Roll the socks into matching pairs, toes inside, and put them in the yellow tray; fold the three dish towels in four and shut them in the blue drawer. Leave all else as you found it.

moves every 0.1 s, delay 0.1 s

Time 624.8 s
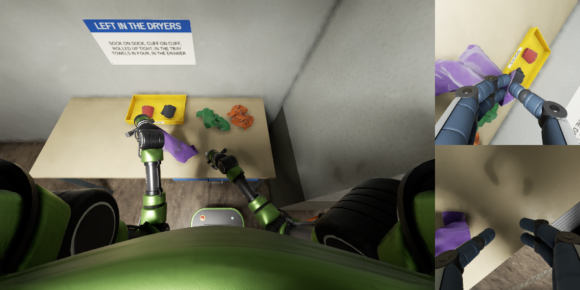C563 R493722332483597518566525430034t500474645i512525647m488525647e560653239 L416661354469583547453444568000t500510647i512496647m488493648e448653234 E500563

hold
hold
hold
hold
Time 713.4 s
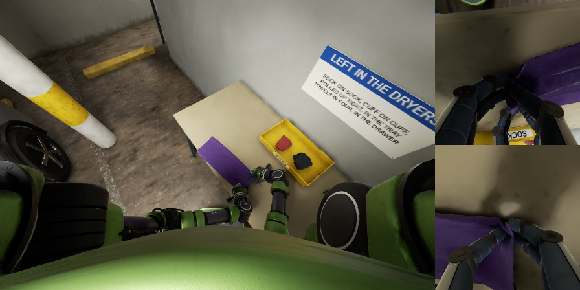C562 R559742319491599508576512436002t500490647i512507648m488511648e550651231 L540739300531590531456485588000t500506646i512494647m488494647e456653251 E500563

Rt500512495i500492496m500491497
Rt500521489i500486492m500485493
Rt500527485i500482489m500480491
Rm500482491
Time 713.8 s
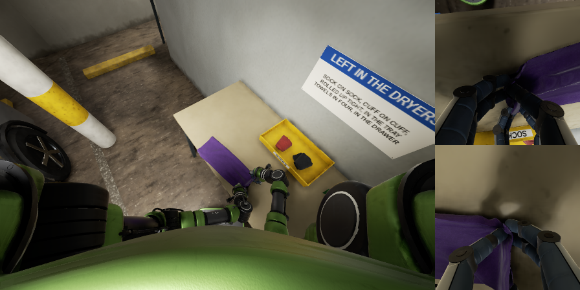C562 R559742319491599508575512436000t500493645i512505647m488507646e550651231 L540739300531590531456485588000t500506646i512494647m488494647e456653251 E500563

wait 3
R499497500499500499500 L499497500
R499492500 L498494500
R498486501497500498500 L497489501
R497480502496500497500 L497486501
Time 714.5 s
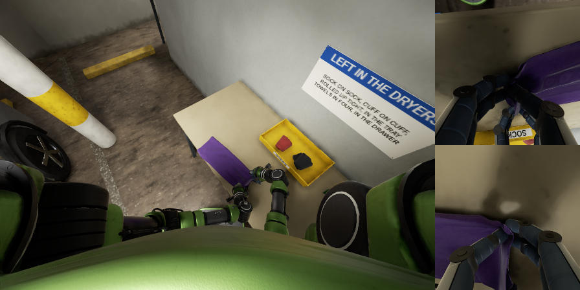C563 R556744318491599507575511435000t500494645i512506647m488506645e546653229 L537741299531590531456485588000t500506646i512494647m488494647e452655250 E500563

R496476504495500496500 L496482502
R495474505495500496500t500523487 L495480503
R494473506495500496500 L493479504
R493473507495500497500 L493479505
